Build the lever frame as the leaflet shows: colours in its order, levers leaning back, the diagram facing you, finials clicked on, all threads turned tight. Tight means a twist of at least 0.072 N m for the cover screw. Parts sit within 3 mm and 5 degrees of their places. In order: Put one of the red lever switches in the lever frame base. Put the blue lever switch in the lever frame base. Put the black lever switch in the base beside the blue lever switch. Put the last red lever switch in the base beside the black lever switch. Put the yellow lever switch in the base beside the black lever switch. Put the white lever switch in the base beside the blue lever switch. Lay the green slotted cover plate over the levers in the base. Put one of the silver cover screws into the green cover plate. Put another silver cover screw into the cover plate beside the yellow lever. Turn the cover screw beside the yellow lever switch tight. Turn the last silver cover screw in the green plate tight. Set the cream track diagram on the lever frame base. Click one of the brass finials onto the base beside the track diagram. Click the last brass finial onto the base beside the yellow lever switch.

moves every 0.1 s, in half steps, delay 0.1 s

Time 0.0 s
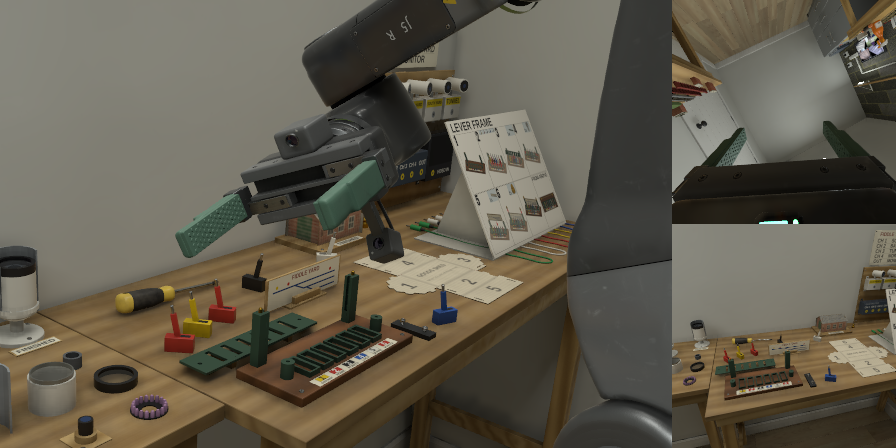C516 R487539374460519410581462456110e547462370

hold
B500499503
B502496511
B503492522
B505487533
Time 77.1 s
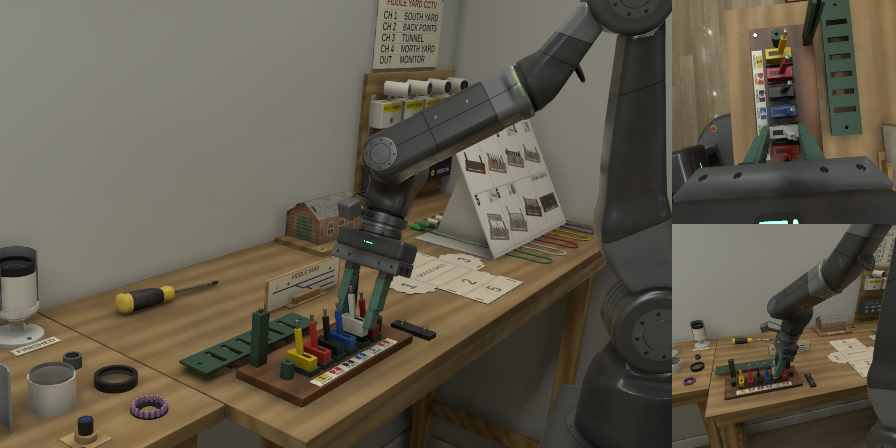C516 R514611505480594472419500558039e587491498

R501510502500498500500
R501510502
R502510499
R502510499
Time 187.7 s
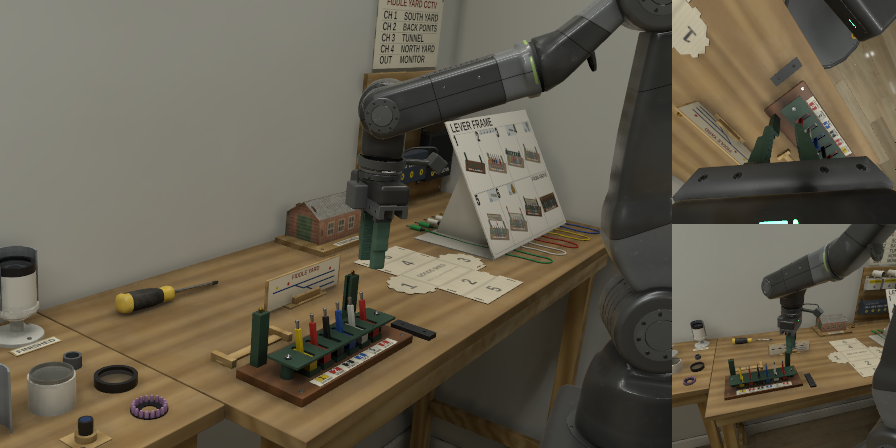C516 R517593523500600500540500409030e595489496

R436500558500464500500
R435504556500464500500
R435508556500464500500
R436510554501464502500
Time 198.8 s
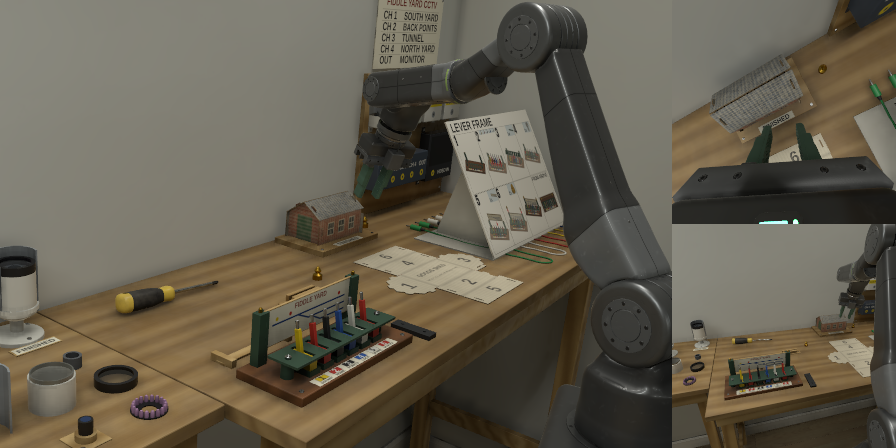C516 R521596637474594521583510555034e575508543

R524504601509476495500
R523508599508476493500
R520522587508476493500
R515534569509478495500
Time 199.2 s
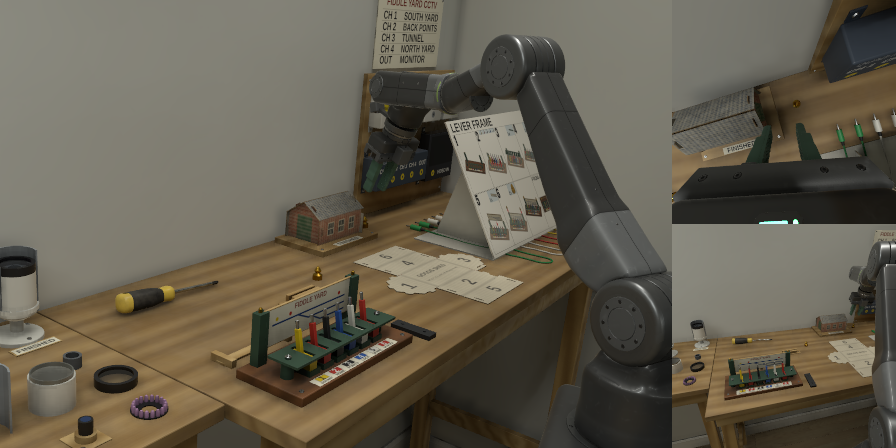C516 R526598659475594521572504570034e573520559

R503536539505486497500
R494534515
R493524504
R497514499
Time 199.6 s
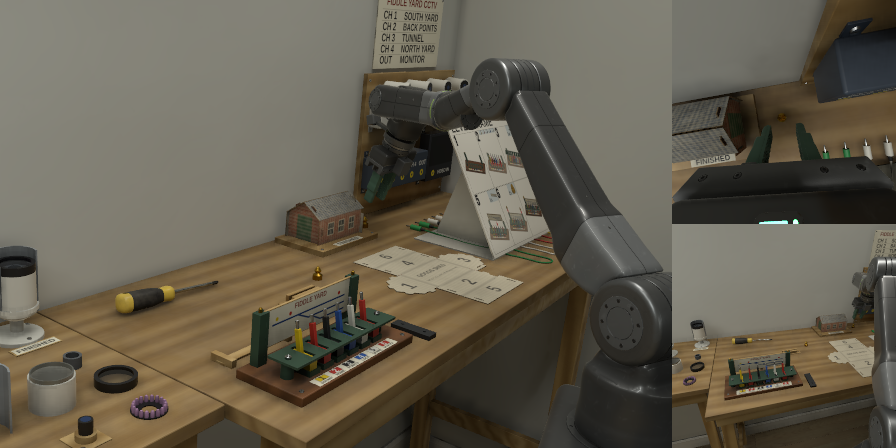C516 R527606667474594522565500576034e572529568

R499502498
hold
hold
R501498497
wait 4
R500496496
hold
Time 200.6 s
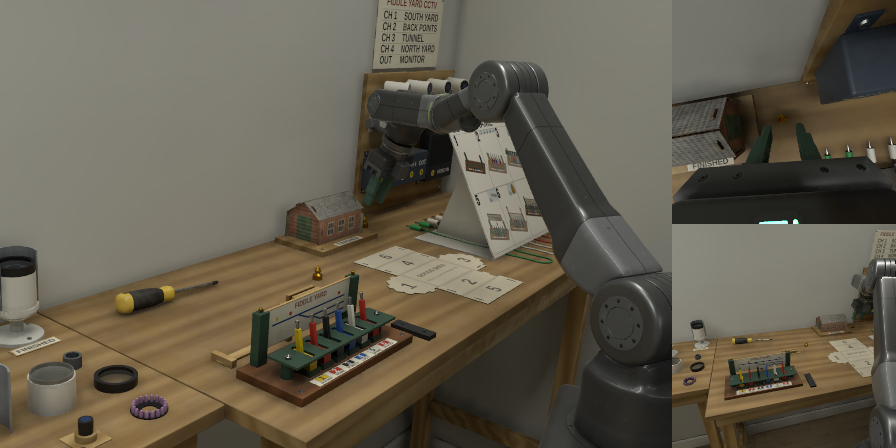C516 R526607667474594522565500576034e571530569

hold
hold
R498510496
R495524498
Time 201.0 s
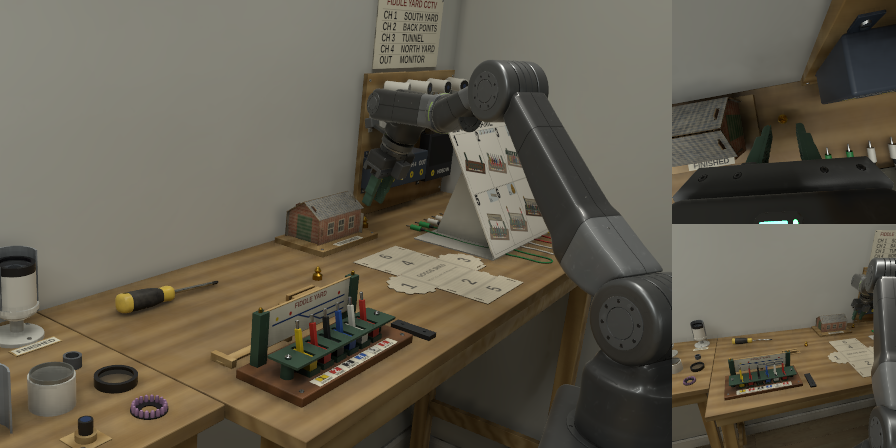C516 R526607667474594522565500576034e571530569

R489536501
R489540504
R490534503
R495522503
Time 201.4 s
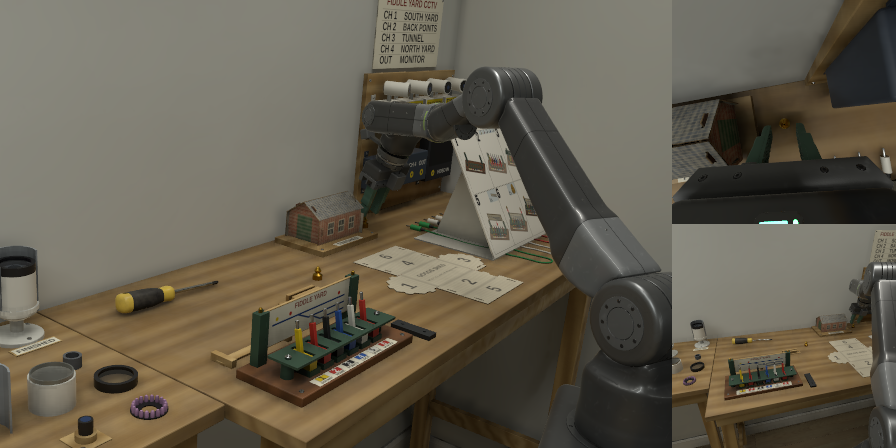C516 R524615668475594522565500576034e569534571

R498514501
R500508500
hold
hold
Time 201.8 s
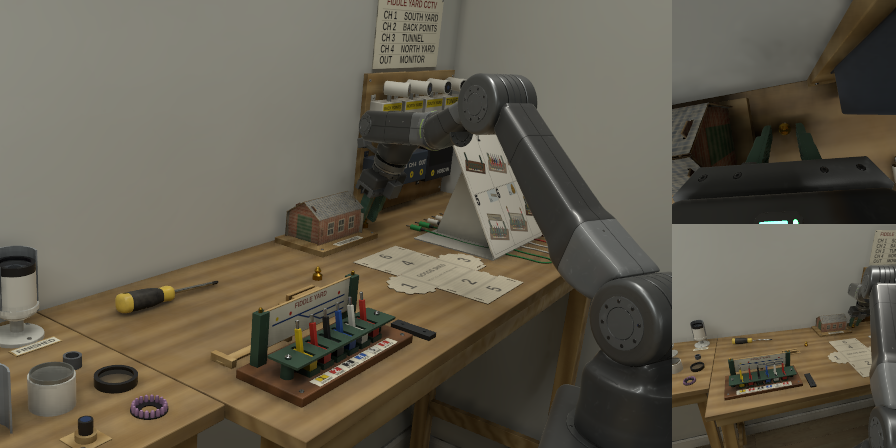C516 R523619669474594522565500576034e568536572

R501496497501500502466
hold
R501498497
hold
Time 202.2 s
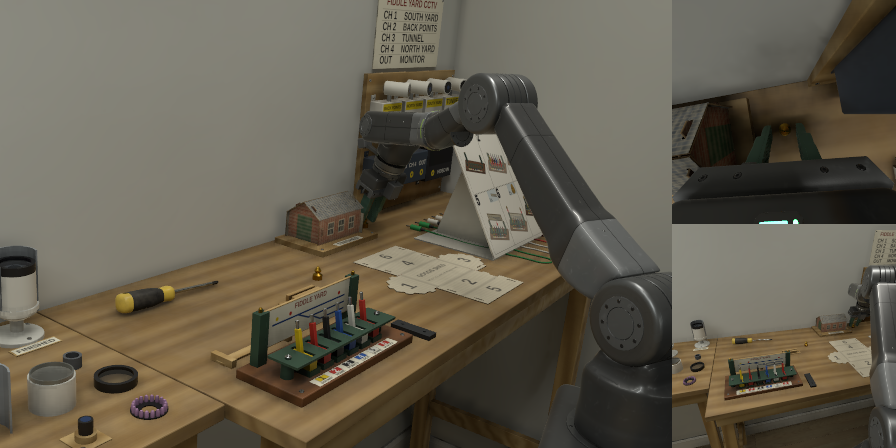C516 R523619669474594522566500576034e568536572

hold
hold
hold
hold
R504478495
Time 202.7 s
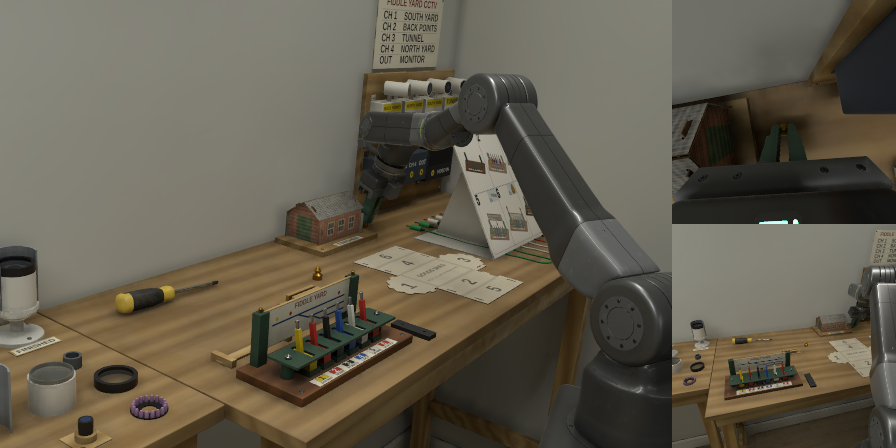C516 R523619669474594522565500576010e568536572

R505454493502498499500
R505426488504494498500
R503410480504490495500
R499410457504484495500
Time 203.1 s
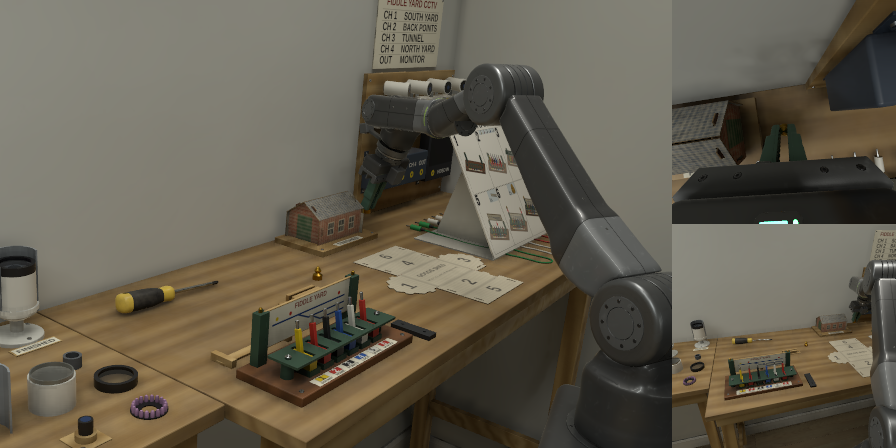C516 R524608667474594523563498578010e570532569

R496424431506482494500
R494444410506484494500
R494464398506484494500
R494480394503484494500
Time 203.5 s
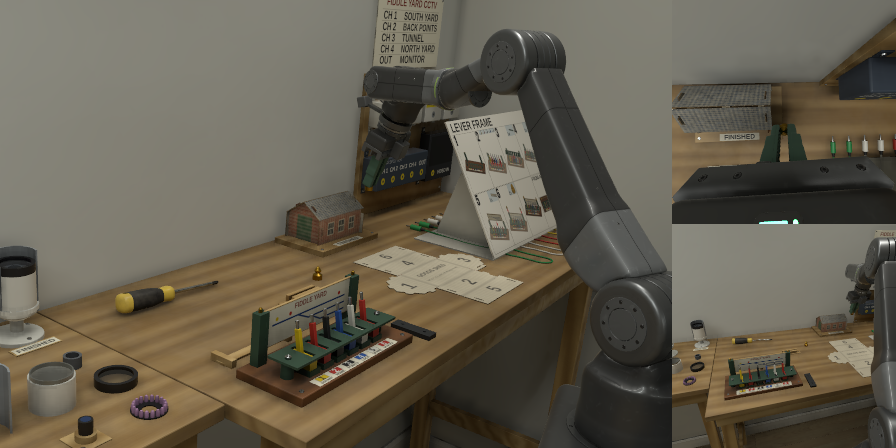C516 R522593651475594524553492585010e573518556

R495486391503484494500
R493490392503486496500
R495490391501486497500
R494490389501486497500
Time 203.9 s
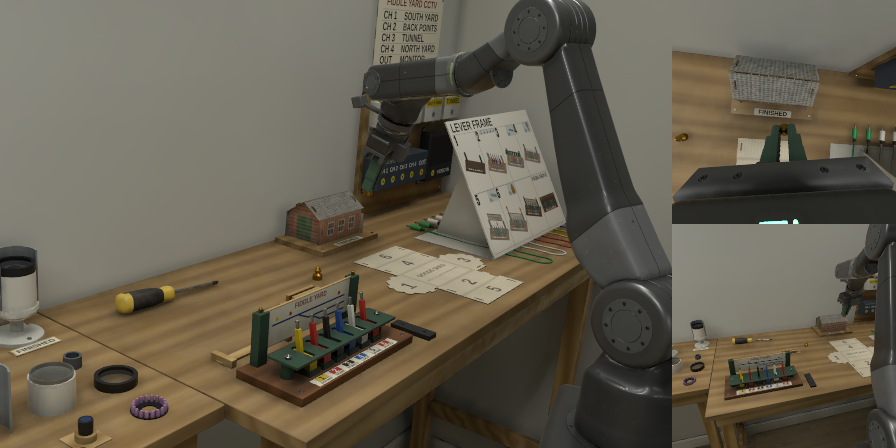C516 R521591628476594524542488590010e577505539

R492490390501484497500
R492492390499484498500
R492494390499486498500
R494494389499486498500
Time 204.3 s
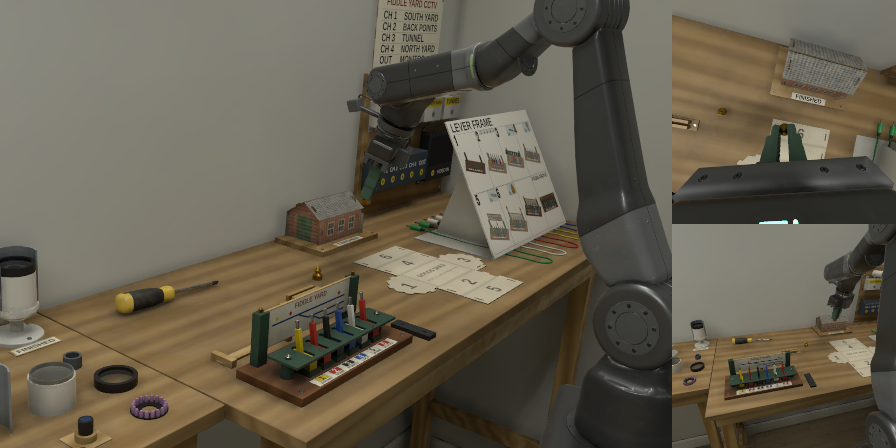C516 R519589604475594521531487594010e582497524

R494494389496484497500
R494496389496484500500
R492496390494484501500
R492496390494482501500
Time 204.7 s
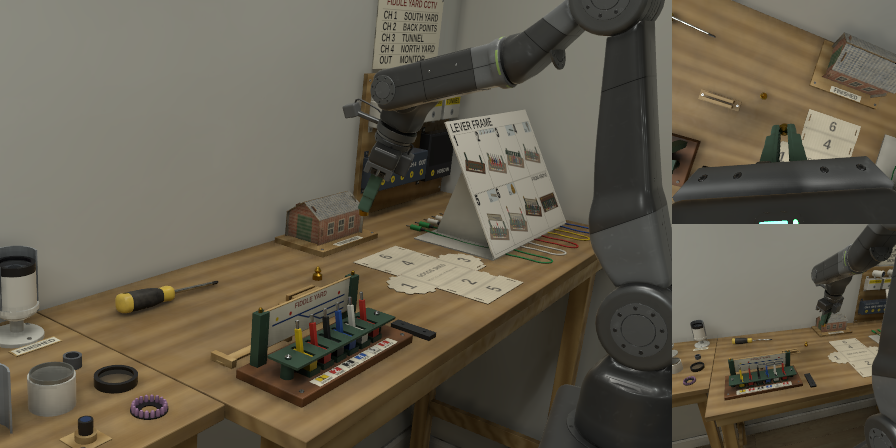C516 R517588579473595517520488597010e589492511

R492498390494482501500
R491500388492484502500
R491500388493484504500
R492498390491484505500
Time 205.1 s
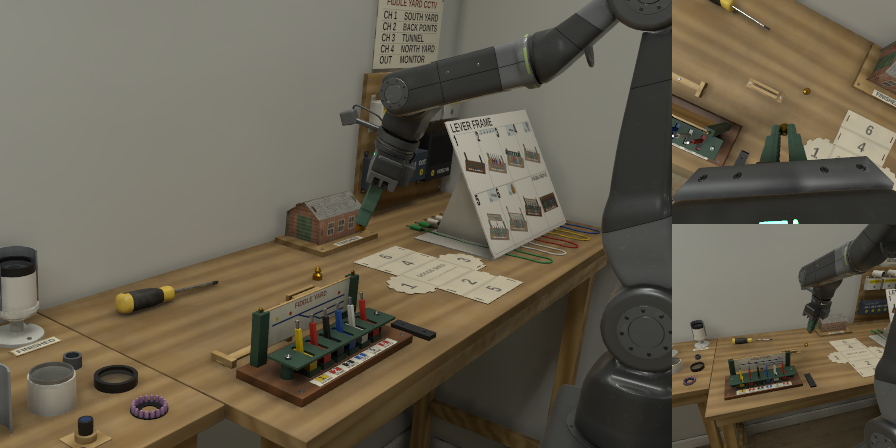C516 R515588555470595509508493599010e597489502

R494498389491484505500
R492500395491482505500
R491504405491482505500
R495514437
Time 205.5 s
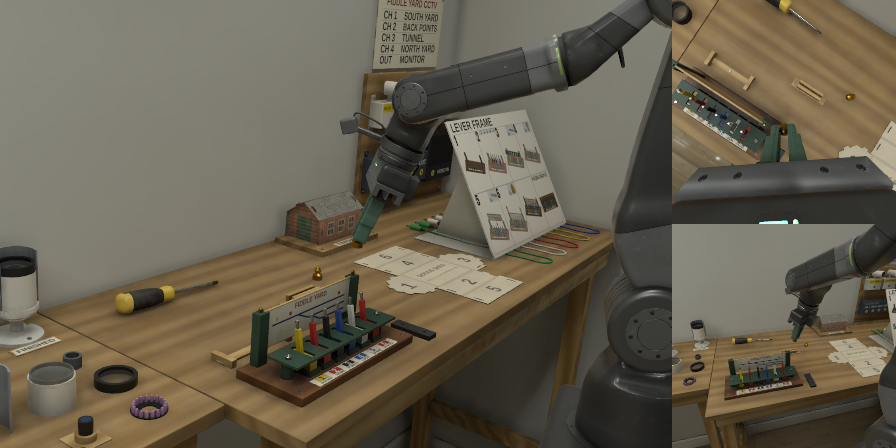C516 R513588532467594500495498600010e605488496

R497524470
R499522489
R499514498
R500506500
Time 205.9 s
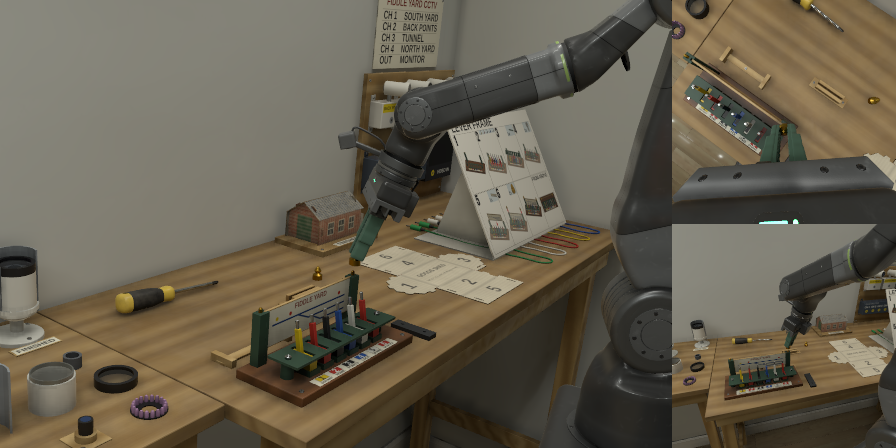C516 R513593525466594497492500600010e605488495

hold
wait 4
R501500502
R499502503
R499500503
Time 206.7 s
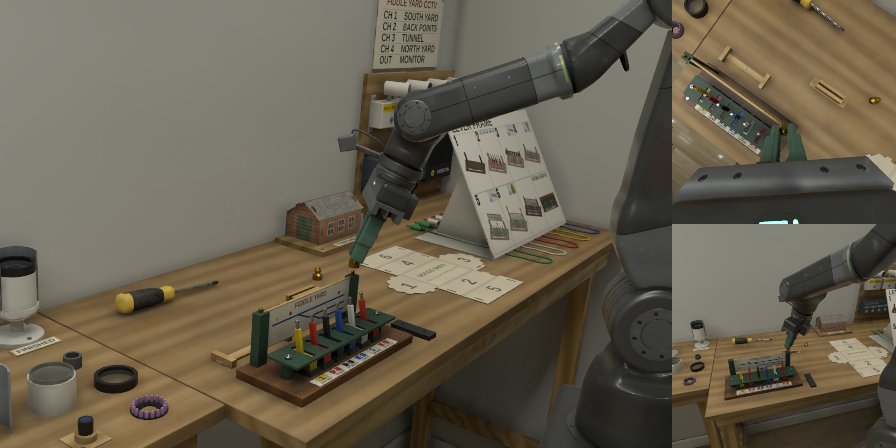C516 R513593525466594497492500600010e604488496

hold
hold
hold
R502506499
R502512499
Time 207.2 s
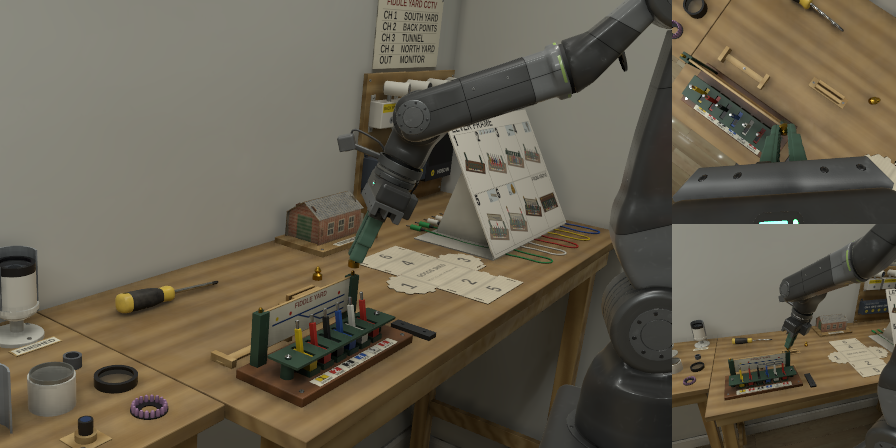C516 R513594525466594497492500600010e604488496

R500514500
R500514500
R502516499
R502514499
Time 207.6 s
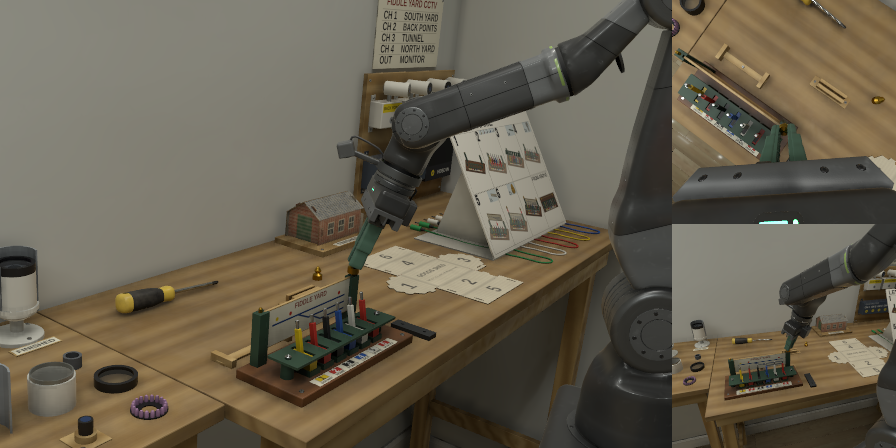C516 R513597525466594497492500600010e602488496

R502518499
R502522499
R502522499
hold
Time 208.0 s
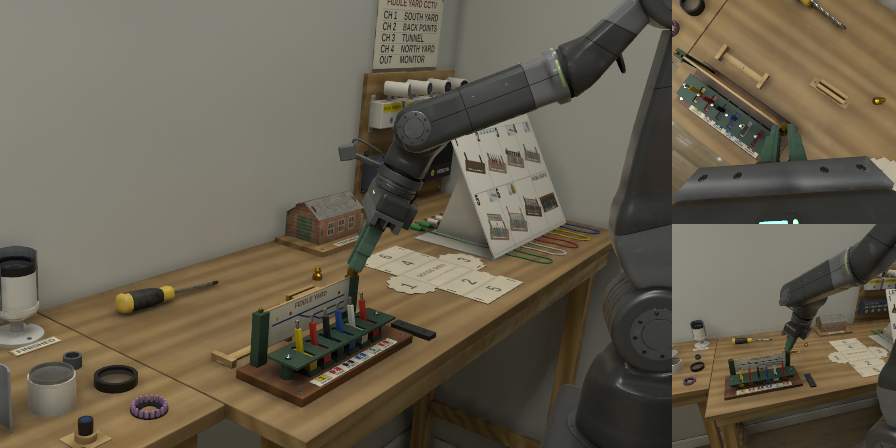C516 R513597525464593498492500600010e602488496

hold
R503508501
R503496501
R503494501
hold
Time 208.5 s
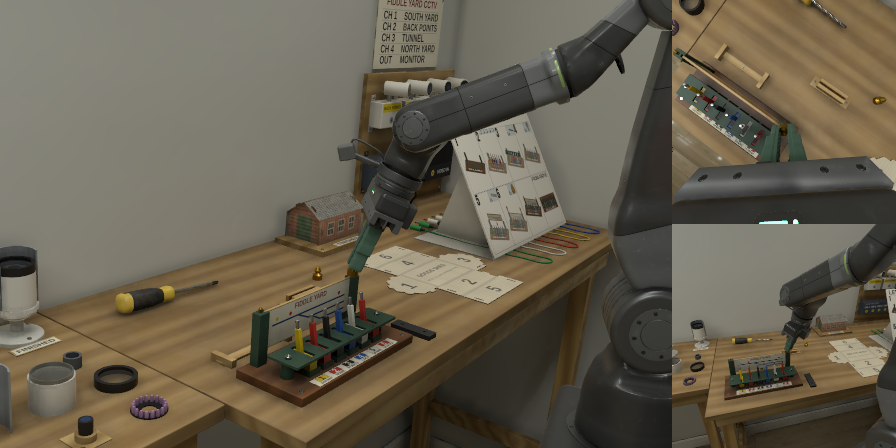C516 R513597525466594497492500600010e602488496

hold
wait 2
R502496499498500501516
R502498499
R500500500
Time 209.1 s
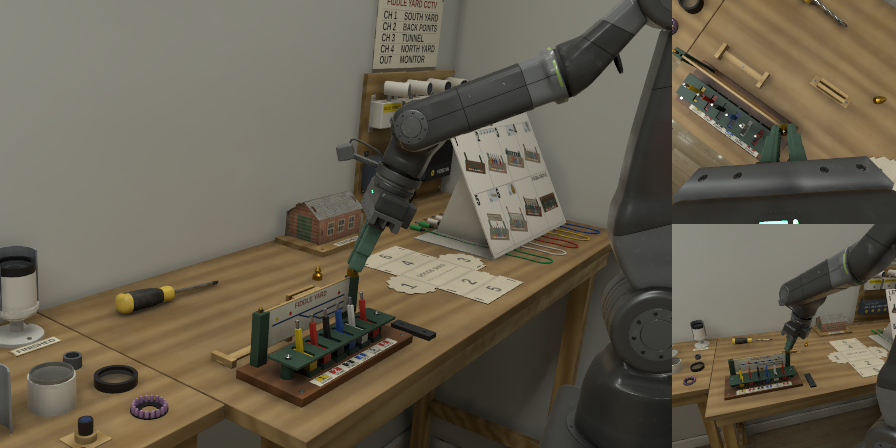C516 R513597525466594497492501600010e602488496

hold
hold
hold
hold
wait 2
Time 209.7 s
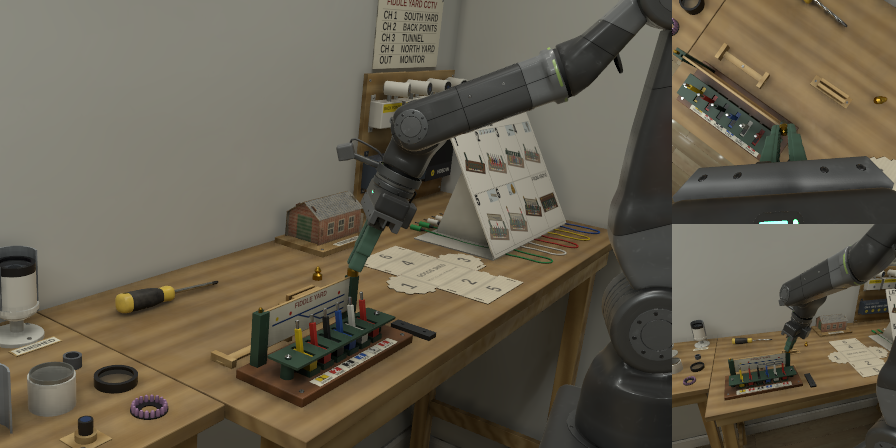C516 R513597525466594497492501600010e602488496

hold
hold
R504482500
R509464504502500499512
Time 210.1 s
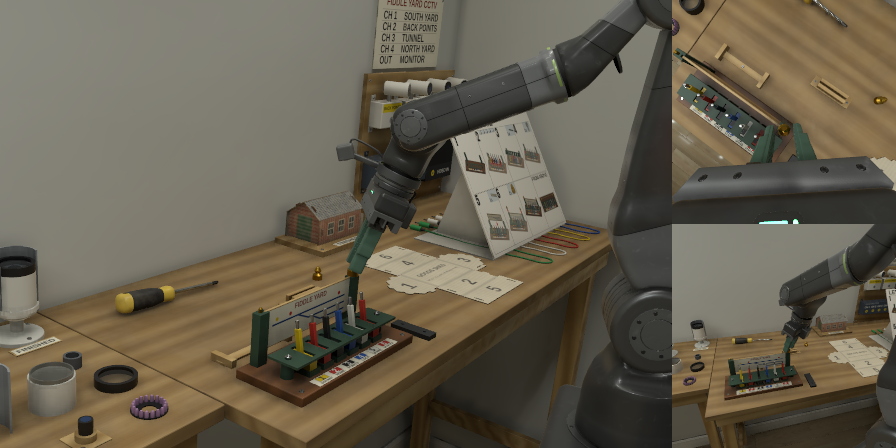C516 R512597525466594497492501600026e602488496

R507458521502508499500
R498466542504516498500
R489486563504524495500
R483508578506532494500
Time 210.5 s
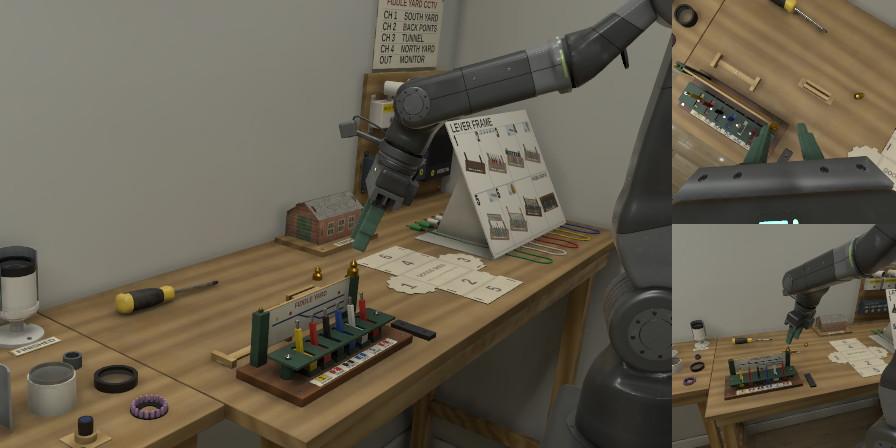C516 R513589532467594501500499600038e605488496

R481520586504534495500
R481520586504534498500
R481522586502534499500
R482524583499534498500
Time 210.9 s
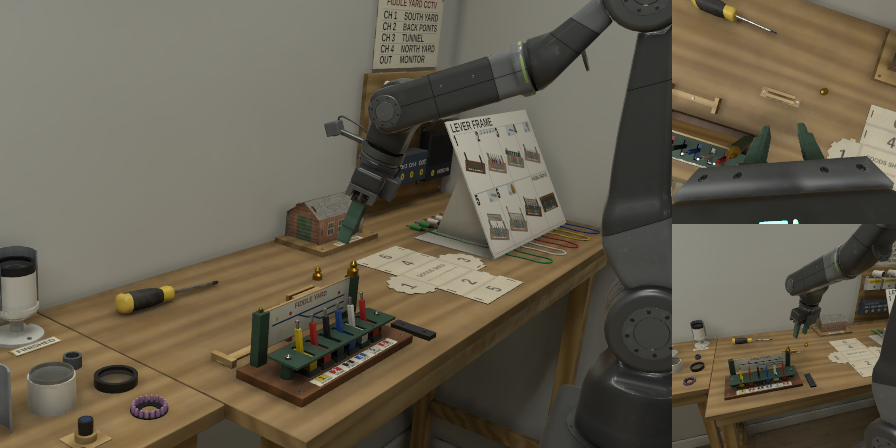C516 R509593550472595511526496597038e594489501

R482526583497536499500
R481528581496534500500
R482530576496530500500
R485530563496526500500
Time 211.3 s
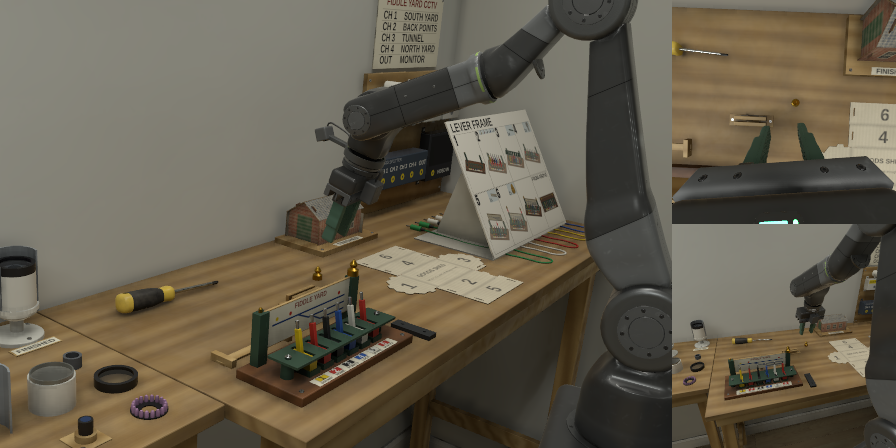C516 R504599569476596515550499587038e581494509

R489530538498516501500
R493530516500506500500
R496522505
R496512502
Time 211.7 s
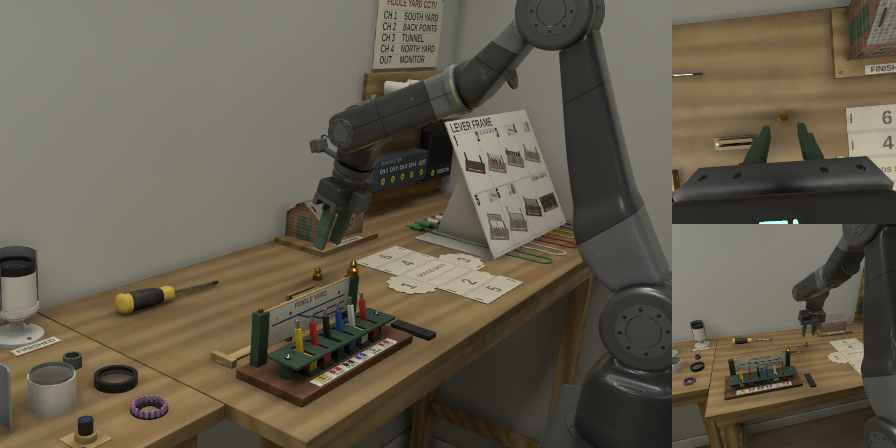C516 R502606576478596516558500581038e573498516

hold
hold
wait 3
R503498496
hold
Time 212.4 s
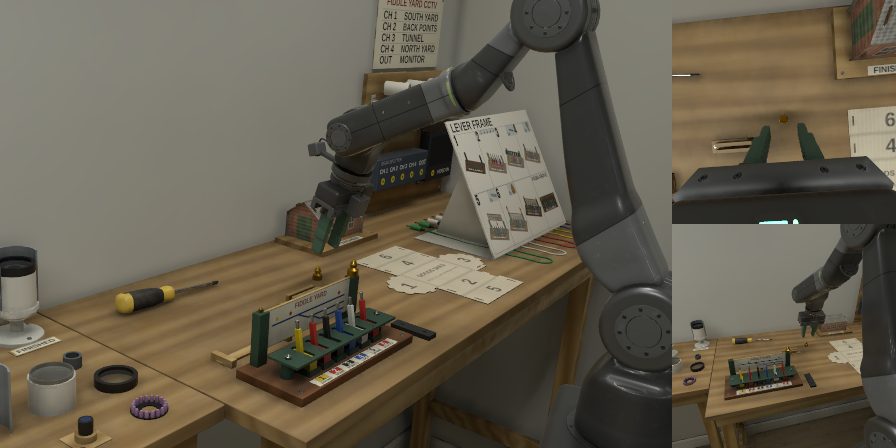C516 R501607577478596516558500581038e572499517

hold
hold
R502512499
R497526499
R494538501
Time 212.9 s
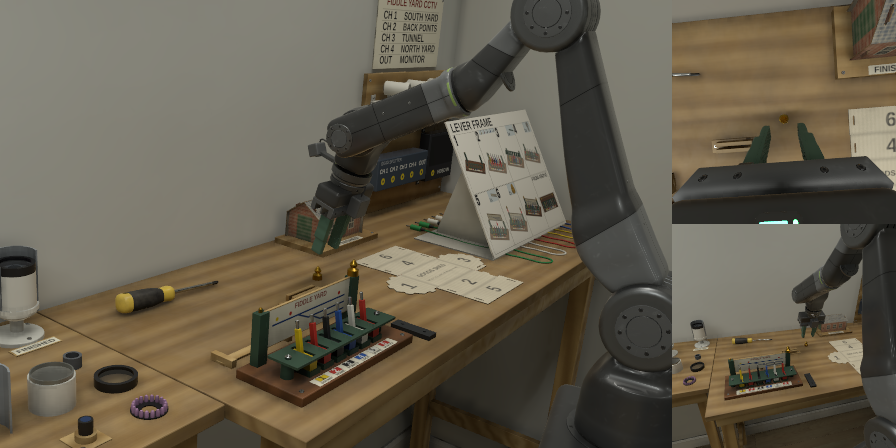C516 R501608576478596516558500581038e571499517

R495542503
R495534503
R496524502
R498514501
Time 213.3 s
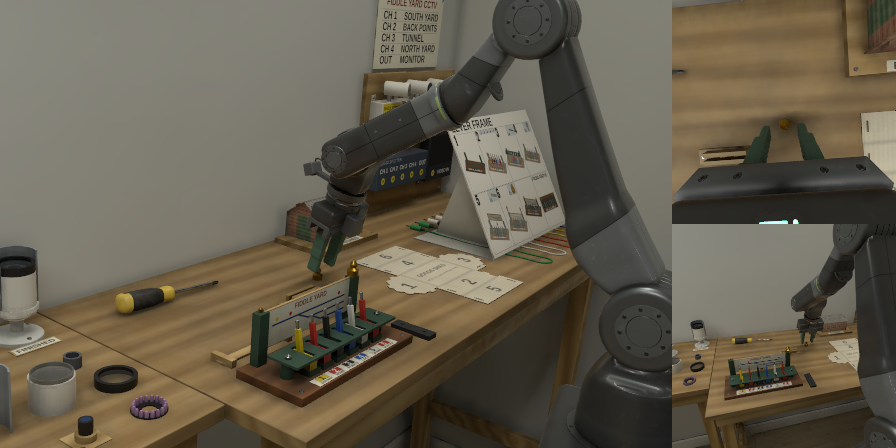C516 R500617577478596516558500581038e566502520

R500508500
R500502500
hold
R500498500501500502462
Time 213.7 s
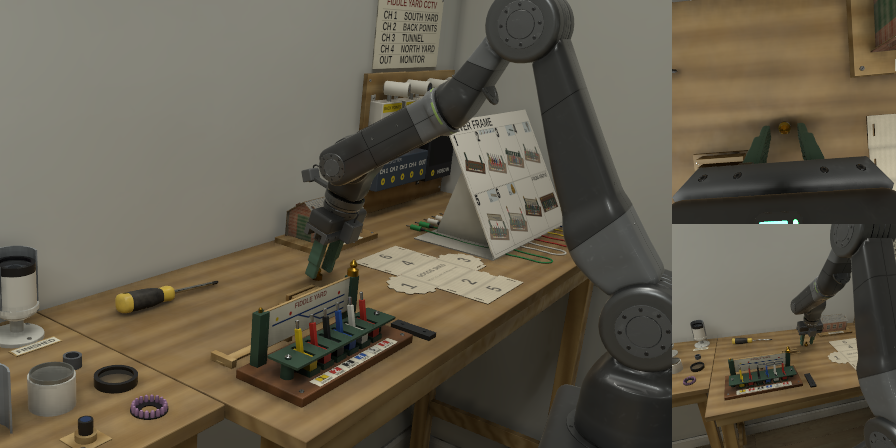C516 R499619577478596516558500581038e565503521

hold
R502498499500500500500
hold
hold
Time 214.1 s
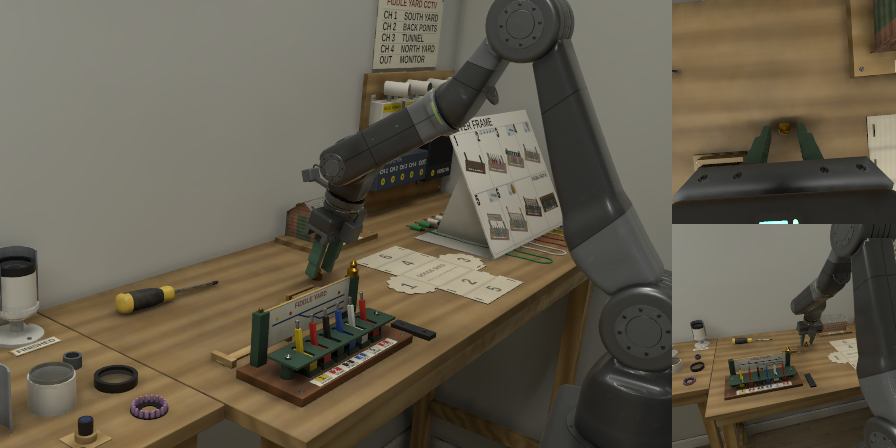C516 R499619577478596516558500581026e565503521

hold
hold
hold
R504480498
R506456494500498500500
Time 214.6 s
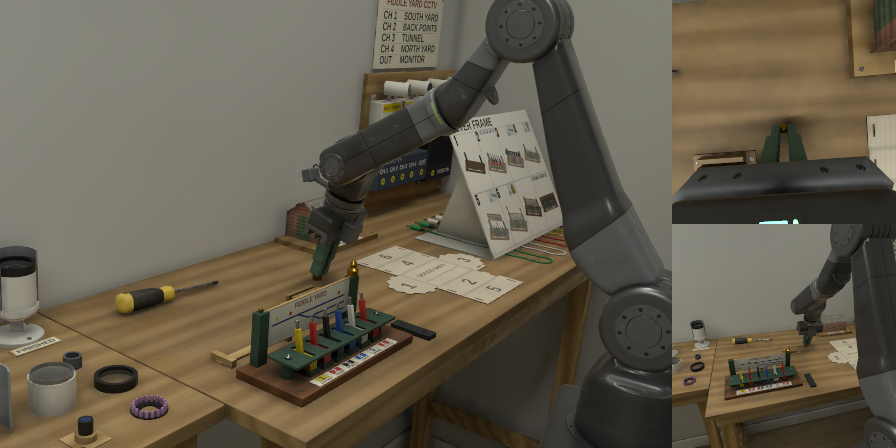C516 R499619577478596516558500581011e565503521

R504428486501492502500
R498412476501484502500
R493418449501478502500
R485434424503476501500
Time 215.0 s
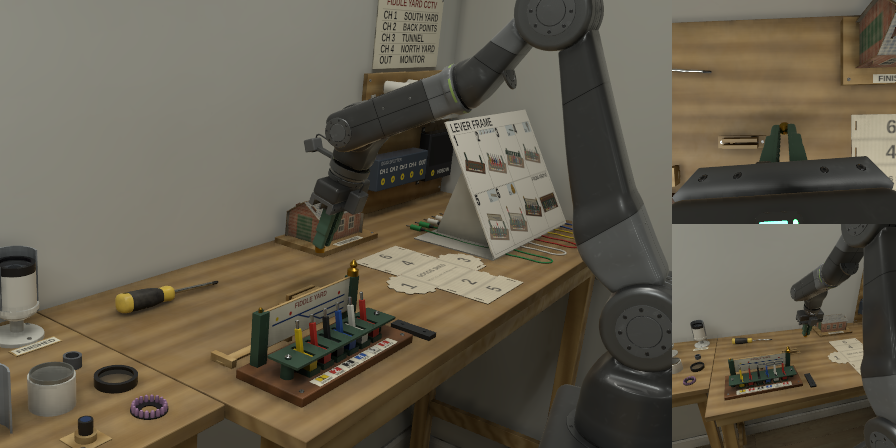C516 R499603573475596515551500586011e573498516

R483454407503478501500
R483470398501478502500
R481480394501480502500
R480484392501480502500
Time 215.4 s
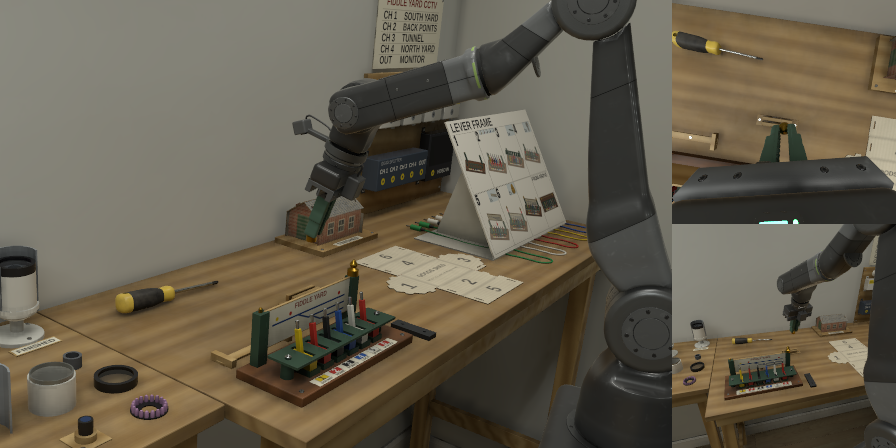C516 R495594553472595512536499593011e581493506

R482486393501480502500
R482486393500480500500
R482488393499480498500
R481490394497480499500
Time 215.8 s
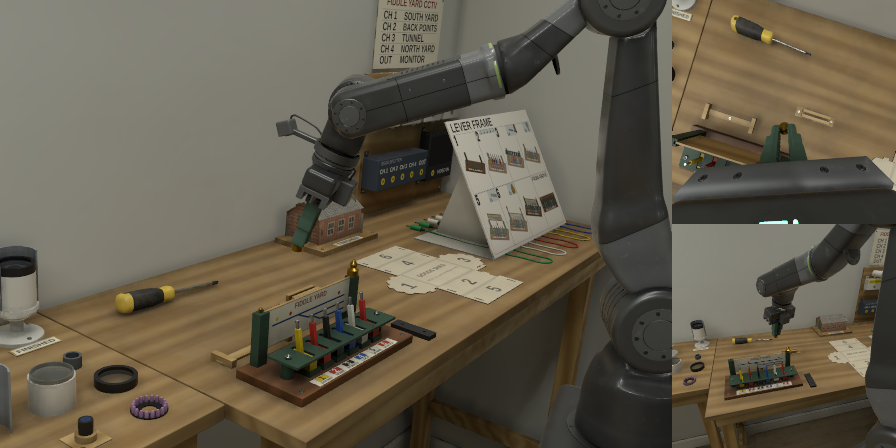C516 R490591529471595509521497598011e585491498

R481492394497480499500
R482492393499478498500
R481494392499478498500
R482496393496480497500
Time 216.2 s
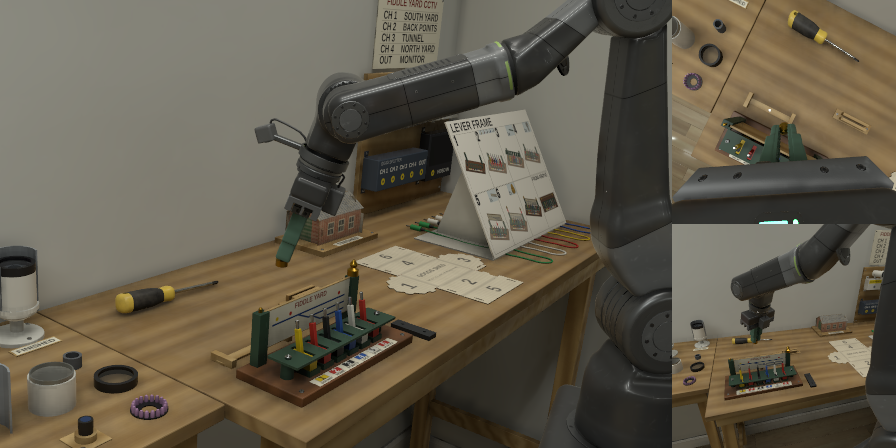C516 R486589505471596504505498600011e585491493

R483496400496480497500
R487500409496480497500
R491512439497488499500
R496524472
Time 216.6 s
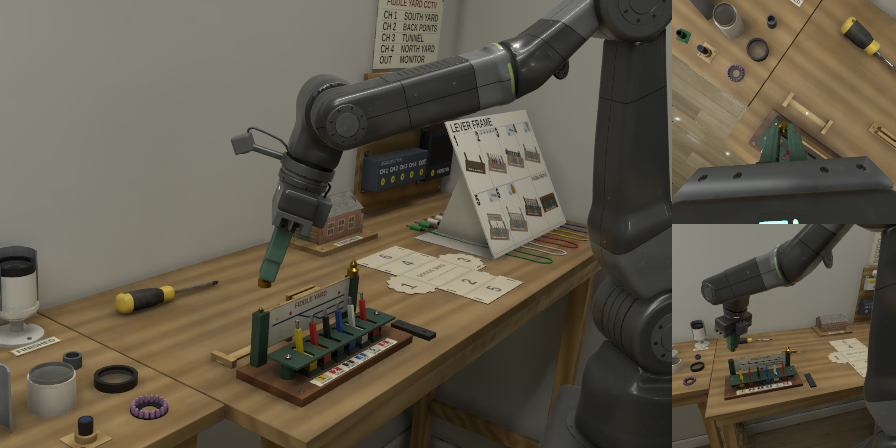C516 R482589484473596498491499600011e582492487

R498522492
R502512499
R503504501
hold
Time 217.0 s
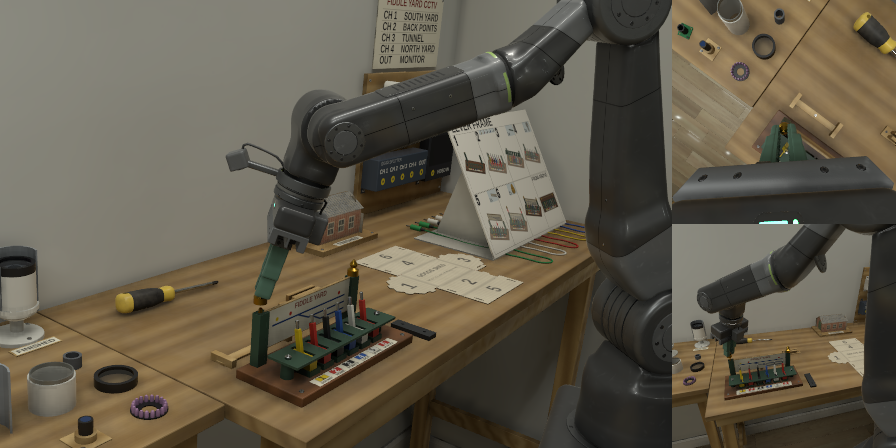C516 R482594482473596498490500600011e579493486

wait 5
R502498504
hold
hold
hold
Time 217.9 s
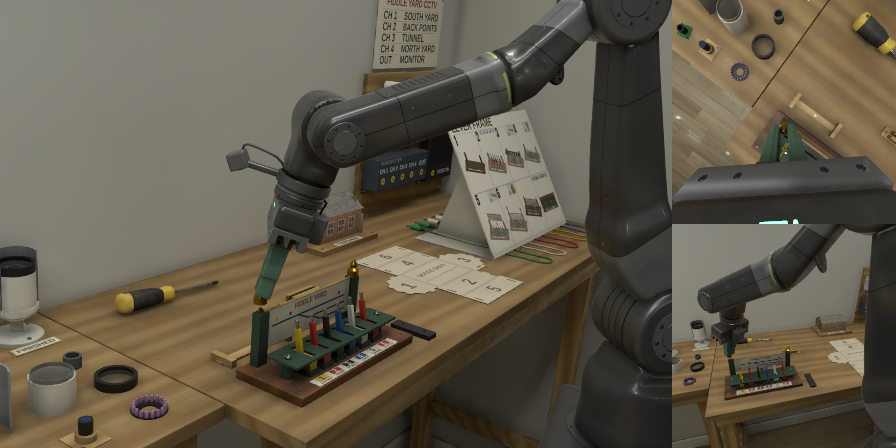C516 R482593482473596497490500600011e579493486

R503506501
R503512501
R503512501
R503512501
R503514501
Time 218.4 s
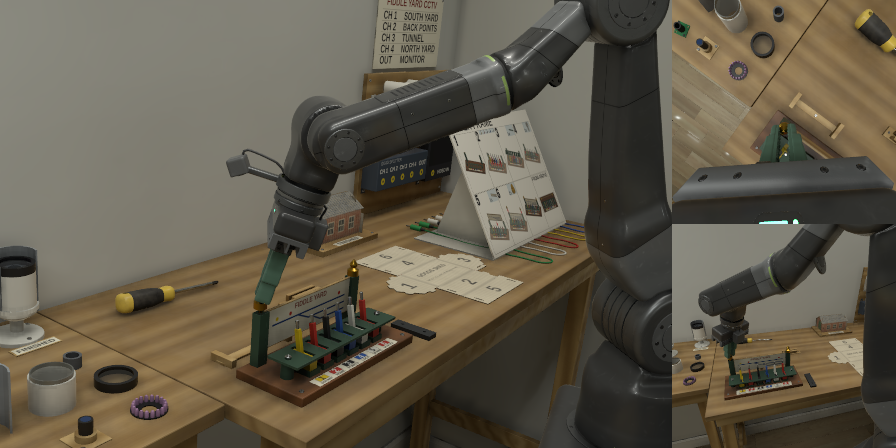C516 R482596482472596497490500600011e579494486

R503516501
R503518501
R503522501
hold
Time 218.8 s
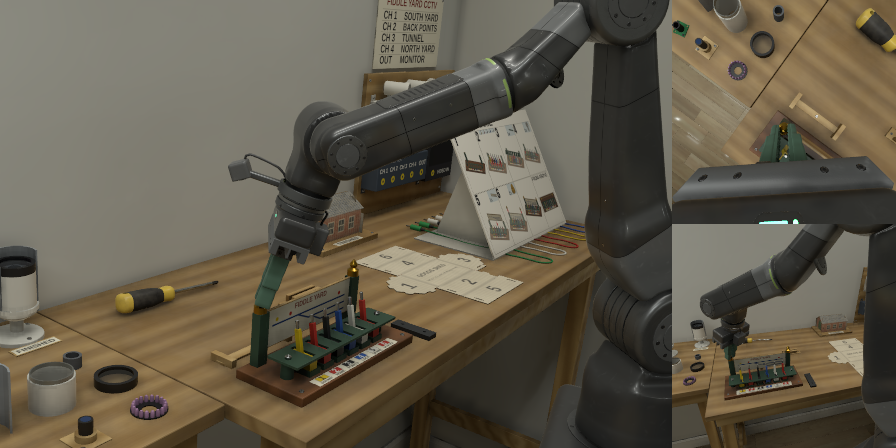C516 R482597482471596497490500600011e578494486

hold
hold
R503508501
R503496501
R503494501
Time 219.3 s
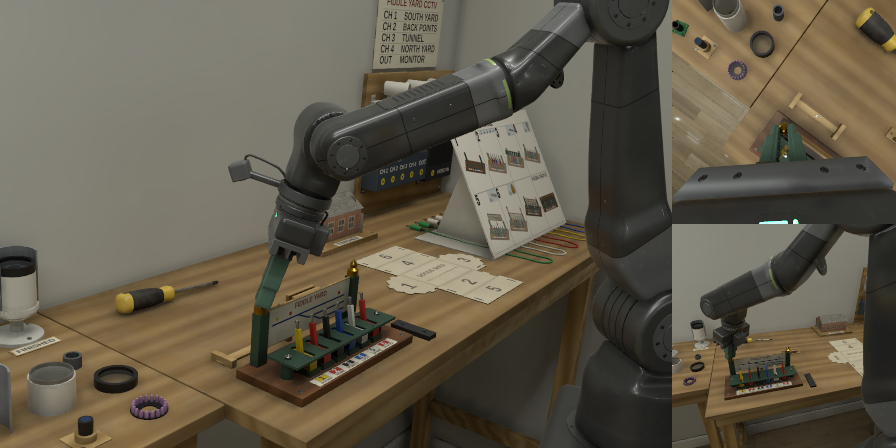C516 R482597482472596497491500600011e578494486

hold
hold
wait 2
R503496501498500501515
R503498501
